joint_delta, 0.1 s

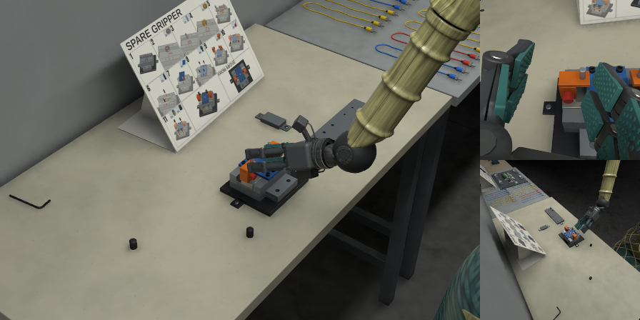R joints 139 19 13 126 -10 44 2, 778 -152 137, 85 28 -45, 11 -93 -36, 58. Torso joints 613. Base. Camera -151 729 1164, 59 -51 -63, -66 -75 0

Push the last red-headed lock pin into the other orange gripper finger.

R536499502449528279651500 B500500500
